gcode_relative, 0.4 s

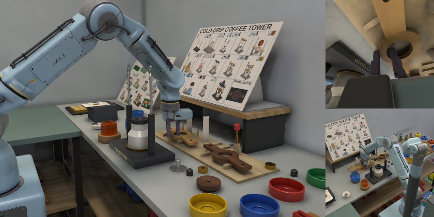R 629 23 834, 0 0 -100, 96 -29 0, 22. Camera 115 -840 1146, 48 85 -21, 87 -49 0

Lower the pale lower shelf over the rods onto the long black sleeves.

G91 G1 X-0.1 Y-0.1 Z-0.6 A0.4 B-0.2 C0.0 S8.5
